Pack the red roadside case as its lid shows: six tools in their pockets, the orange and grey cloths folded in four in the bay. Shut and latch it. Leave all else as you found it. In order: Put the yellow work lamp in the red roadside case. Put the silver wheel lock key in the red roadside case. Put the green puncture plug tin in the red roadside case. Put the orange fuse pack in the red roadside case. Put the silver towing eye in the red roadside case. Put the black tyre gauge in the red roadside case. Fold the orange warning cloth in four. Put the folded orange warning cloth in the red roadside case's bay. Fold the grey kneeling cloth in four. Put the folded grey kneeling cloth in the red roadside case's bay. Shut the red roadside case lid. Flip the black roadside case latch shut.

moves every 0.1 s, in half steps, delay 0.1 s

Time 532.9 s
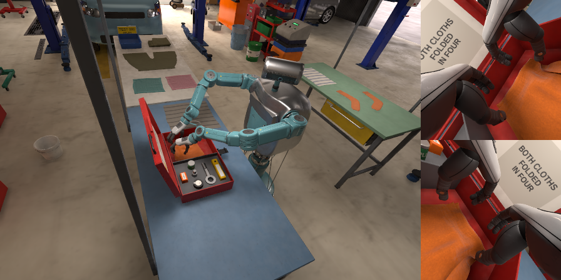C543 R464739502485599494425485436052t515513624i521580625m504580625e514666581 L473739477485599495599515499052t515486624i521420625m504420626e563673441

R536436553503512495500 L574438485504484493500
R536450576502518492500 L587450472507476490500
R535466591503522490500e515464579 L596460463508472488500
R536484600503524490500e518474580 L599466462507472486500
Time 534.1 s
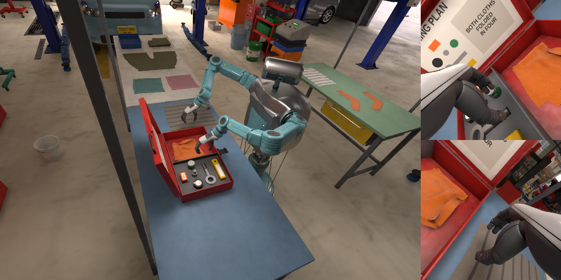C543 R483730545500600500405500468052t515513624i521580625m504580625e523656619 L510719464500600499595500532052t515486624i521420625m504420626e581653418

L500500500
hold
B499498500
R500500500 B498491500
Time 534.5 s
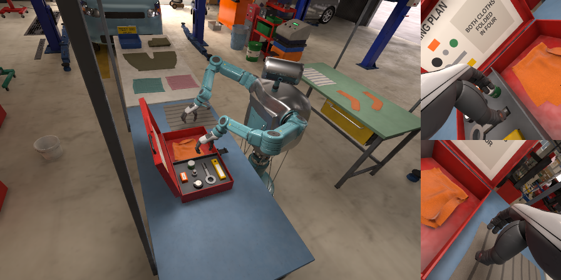C543 R484731544500600500405500468052t515513624i521580625m504580625e523656619 L510719464500600500595500532052t515486624i521420625m504420626e581653418

B496481500
B493470500
B491461500
B489453500
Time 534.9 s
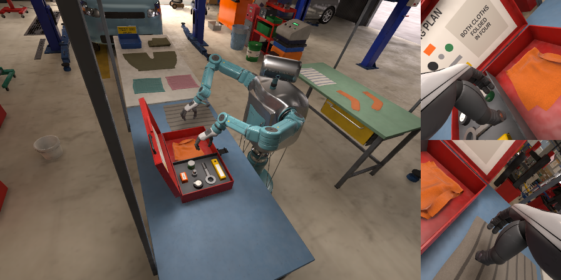C543 R482731554500600500405500468052t515513624i521580625m504580625e522656627 L509719474500600500595500532052t515486624i521420625m504420626e580653425

B488446500
B487440500
B486437500
B485435500
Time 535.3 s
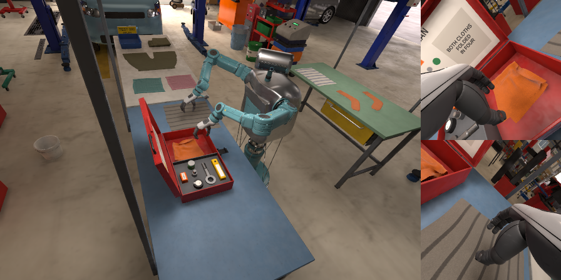C543 R479731579500600500405500468052t515513624i521580625m504580625e519656650 L506719498500600500595500532052t515486624i521420625m504420626e577653449

B485435500
B486436500
B486438500
B487443500
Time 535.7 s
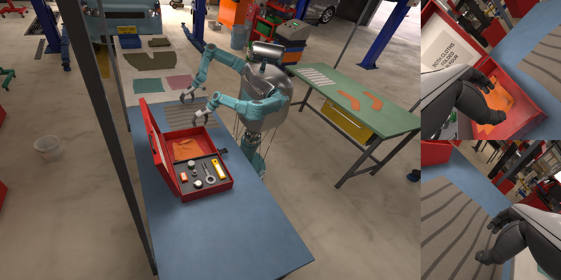C543 R475731608500600500405500468052t515513624i521580625m504580625e515656679 L502719528500600500595500532052t515486624i521420625m504420626e573653478

B488449500
B490456500
B492464500
B494474500
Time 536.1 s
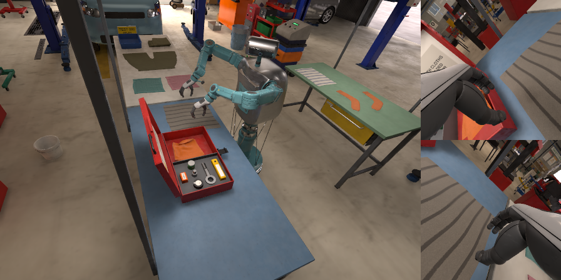C543 R472731630500600500405500468052t515513624i521580625m504580625e512656703 L499719550500600500595500532052t515486624i521420625m504420626e570653501

B497484500
hold
hold
hold
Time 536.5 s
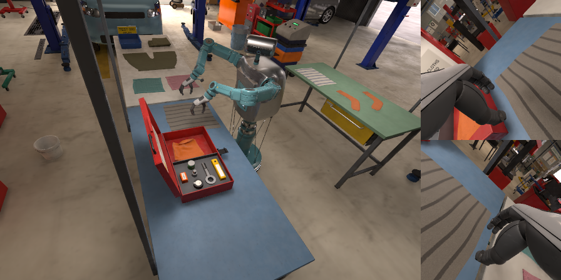C543 R471731636500600500405500468052t515513624i521580625m504580625e511656711 L498719555500600500595500532052t515486624i521420625m504420626e568653509

hold
hold
hold
hold
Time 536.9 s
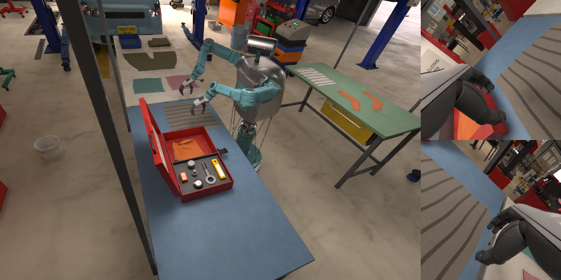C543 R471731635500600500405500468052t515513624i521580625m504580625e511656710 L498719555500600500595500532052t515486624i521420625m504420626e568653509

R496522500 L498530499
R489544499500498500500 L497558501500498500500
R485558499 L495576502
R487556500500498500500 L495576502500498500500e486538506
